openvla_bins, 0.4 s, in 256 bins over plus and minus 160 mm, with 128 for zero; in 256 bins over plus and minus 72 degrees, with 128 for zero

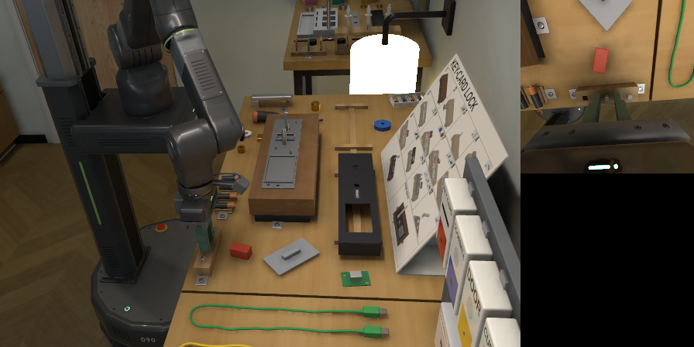R -107 133 1026, 7 82 56, -12 57 -81, 25. Camera 721, -8 -82 -56

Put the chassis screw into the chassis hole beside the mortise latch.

128 128 128 128 128 127 19
